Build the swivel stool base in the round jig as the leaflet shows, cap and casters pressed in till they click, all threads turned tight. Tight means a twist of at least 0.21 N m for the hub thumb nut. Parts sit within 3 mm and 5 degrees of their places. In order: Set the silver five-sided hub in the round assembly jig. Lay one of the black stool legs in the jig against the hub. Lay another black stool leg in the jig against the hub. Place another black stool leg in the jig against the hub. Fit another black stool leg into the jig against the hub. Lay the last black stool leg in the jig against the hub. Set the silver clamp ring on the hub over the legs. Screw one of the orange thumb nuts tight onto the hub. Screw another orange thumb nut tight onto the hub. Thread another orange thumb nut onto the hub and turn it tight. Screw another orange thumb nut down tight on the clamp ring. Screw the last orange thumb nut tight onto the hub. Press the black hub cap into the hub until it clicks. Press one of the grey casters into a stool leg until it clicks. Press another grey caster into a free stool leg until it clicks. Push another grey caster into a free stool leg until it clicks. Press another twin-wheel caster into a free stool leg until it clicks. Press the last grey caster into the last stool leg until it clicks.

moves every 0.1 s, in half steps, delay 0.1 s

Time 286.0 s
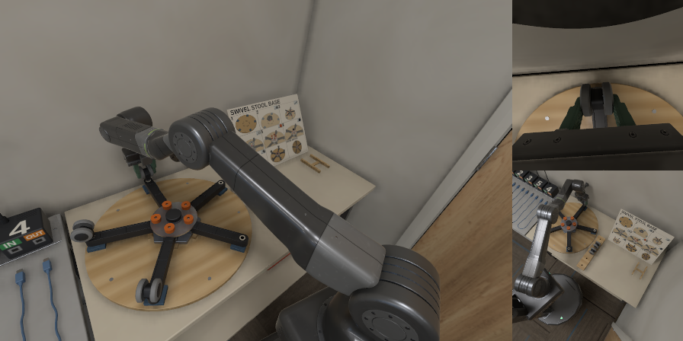C537 R412643423490599513578500563044e481558352

R501534502
R501546502
R501554502
hold
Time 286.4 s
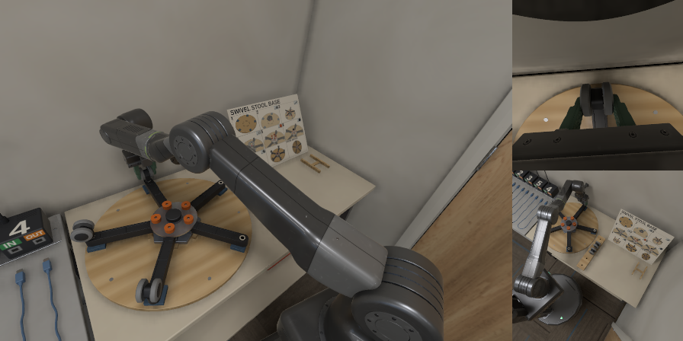C537 R412643423489598514578500563044e481560353

R501548502
R503536501
R503520501
R504504499
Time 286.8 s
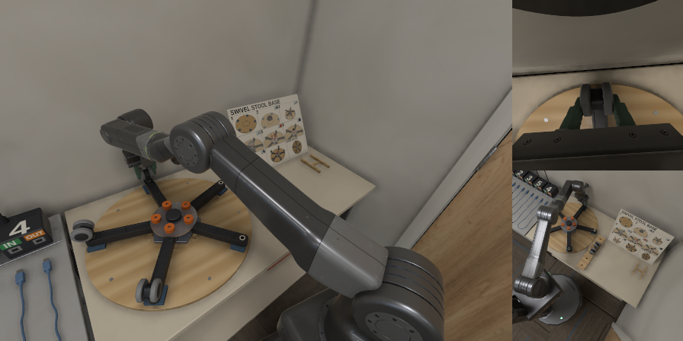C537 R412643423489598514578500563044e481559352

R504494499
hold
hold
R504496499500500500500
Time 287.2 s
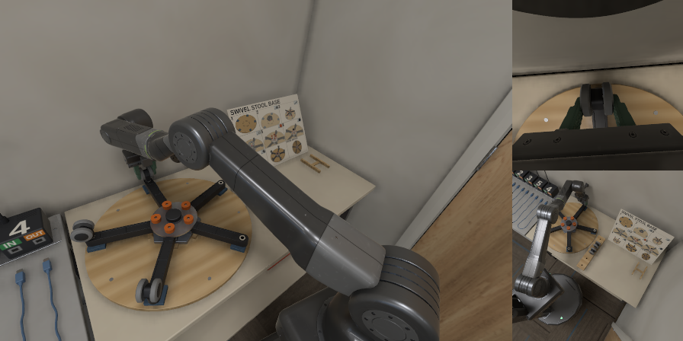C537 R412643423489598514578500563044e481557352

hold
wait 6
R504498499500500500511
hold
hold
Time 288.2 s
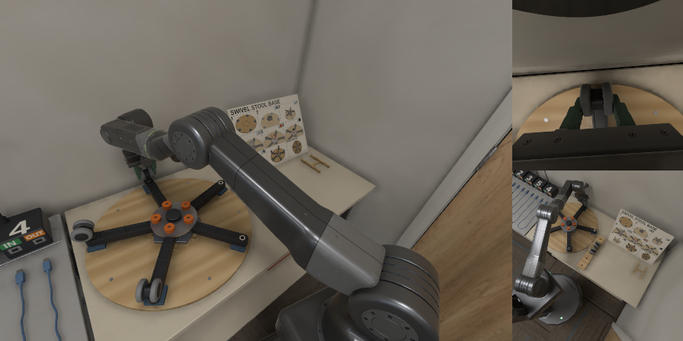C537 R412643423489598514578500563043e481557352

hold
R501496497
R501482497
R502464499
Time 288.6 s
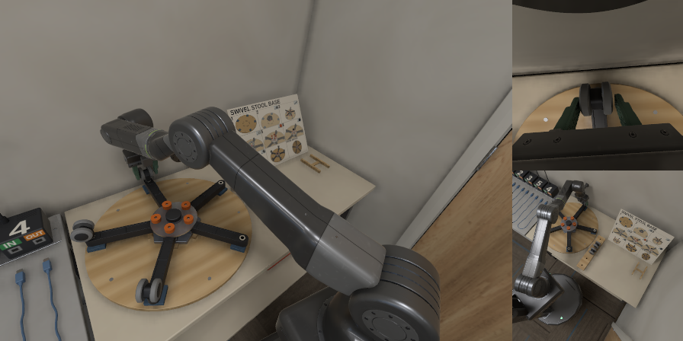C537 R412643422489598514578500563054e482556352

R504446501500502500500
R506438500
R518442498497510499500
R539456497497522499500
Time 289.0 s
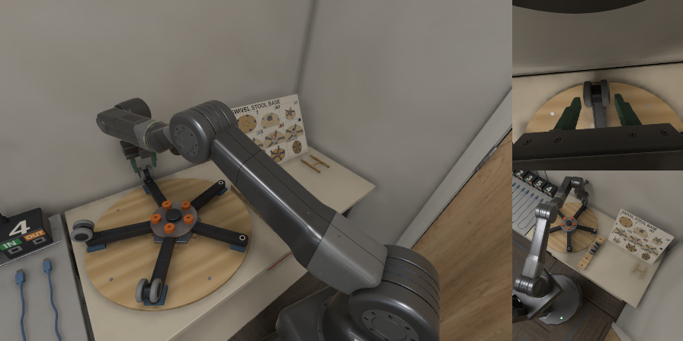C537 R413631423489599514579500562055e484550351

R568466496500534500500
R595470494500542500500
R612476494497548499500
R620482494497550499500
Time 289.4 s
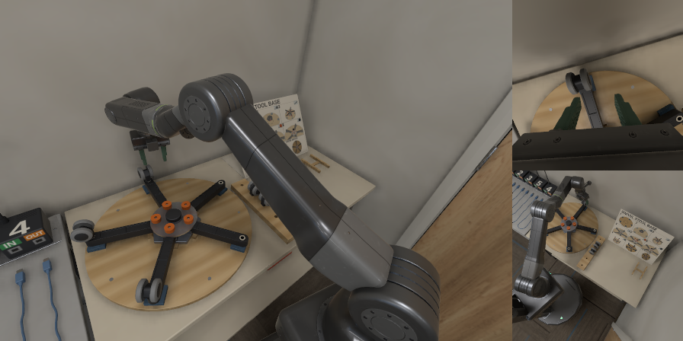C537 R432624422495599515594500533055e494532349

R622488493497552499500
R624492492497552499500
R622496493497552499500
R622498493500552500500
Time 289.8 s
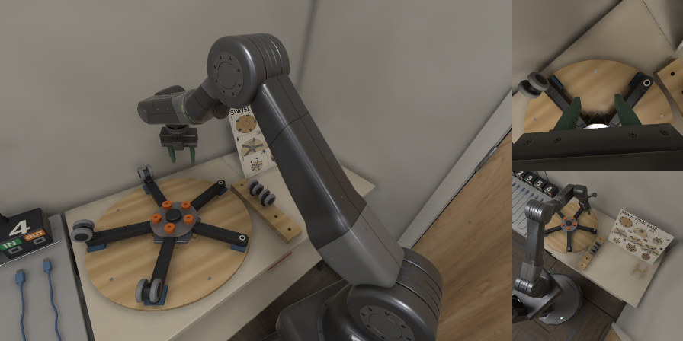C537 R455623421500599514600500500055e506518348

R622502493500552500500
R624504492497552499500
R622508493497552499500
R620512492498552501500
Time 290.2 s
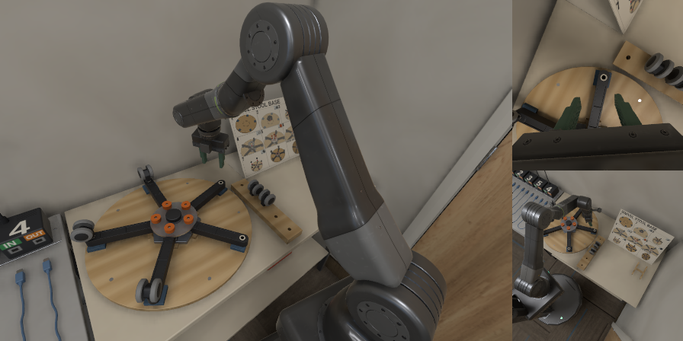C537 R485624419506599512590500456055e518510348

R617518491498550501500
R613524492498550501500
R593532494498544501500
R568538494500534500500
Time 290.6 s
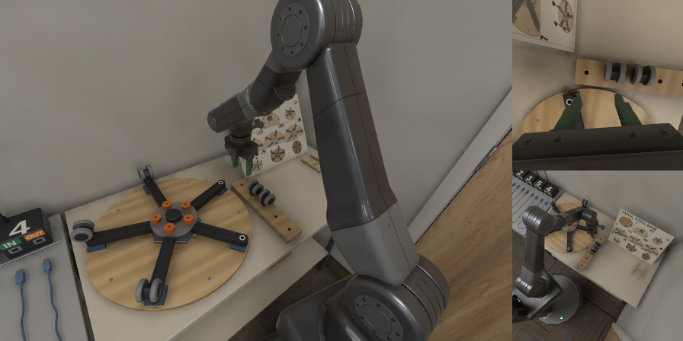C537 R509629418508599508568500427055e527507351

R539538496500522500500
R516532497500512500500
R504518499
hold
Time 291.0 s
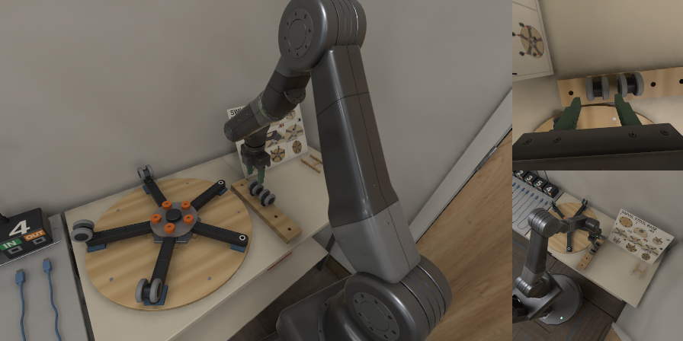C537 R514636417509599507559500420054e528510354

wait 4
R499498498
hold
hold
hold
R501514497
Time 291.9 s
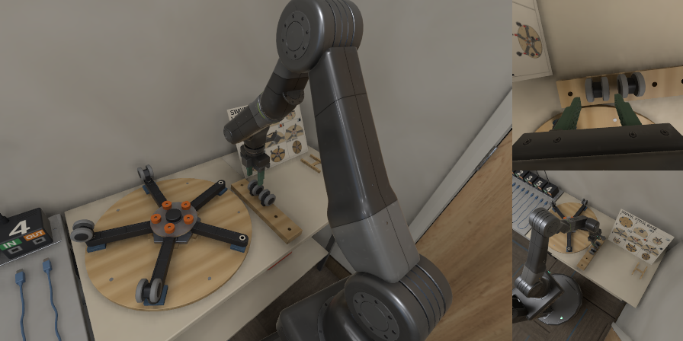C537 R514636417509599507560500420054e528509354

R501530497
R501544497
R500550500
R502544499
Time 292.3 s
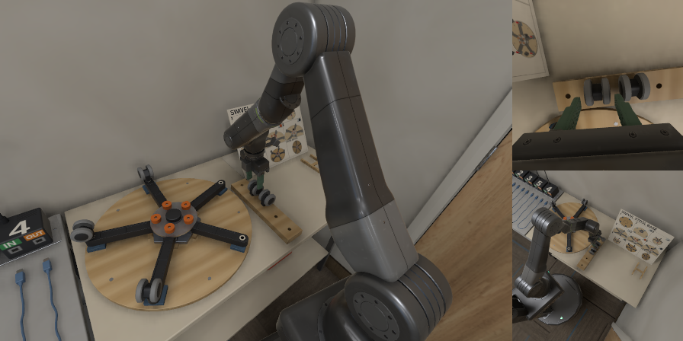C537 R514644417509599507560500420054e525514359

R501532497500500500470
R501514497
hold
hold
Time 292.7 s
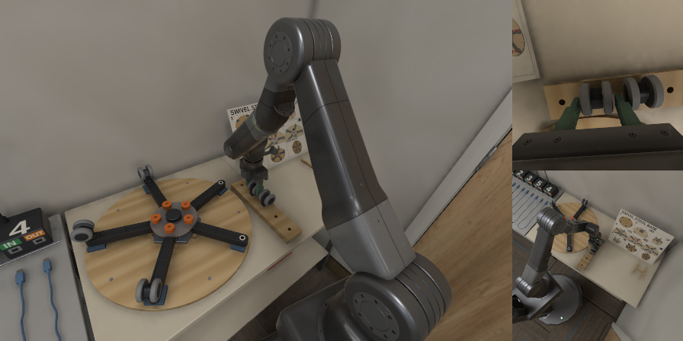C537 R513650417509599507560500420054e523517361

hold
R501500497
R501496497
R501482497
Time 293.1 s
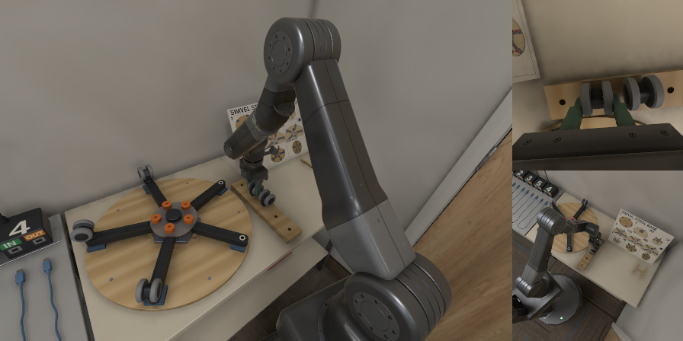C537 R513649417509599507560500420044e523517360

R500464500
R494446502502494499500
R482434504501488497500
R453436509501482497500
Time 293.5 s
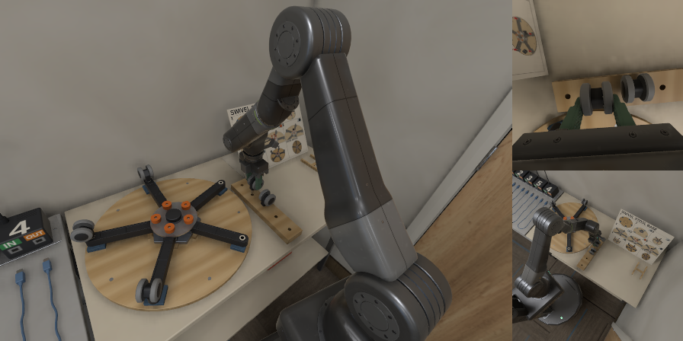C537 R512639418510599508563500422044e526511355

R423446517503476497500
R403462524503472497500
R392478525503472497500
R406496521504476499500
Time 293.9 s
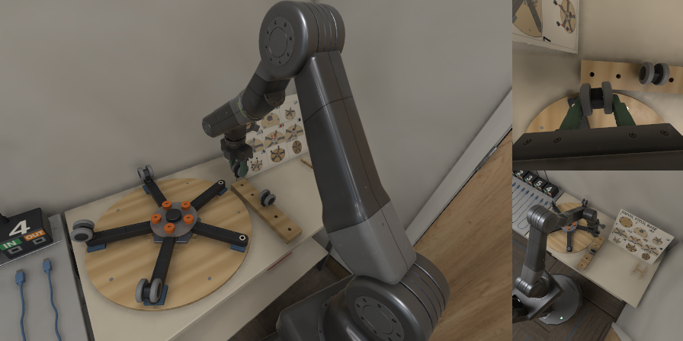C537 R492630423510599511577499436044e518513352

R429506515502482499500
R461514509502488499500
R487520504
R498512501501498502500
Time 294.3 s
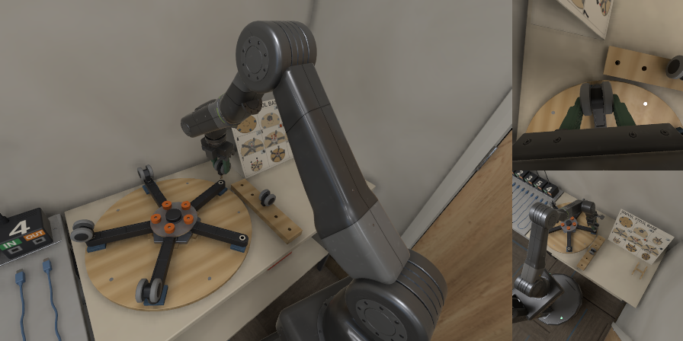C537 R481634425510599514583499444044e512519354

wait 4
R504498499
hold
hold
hold
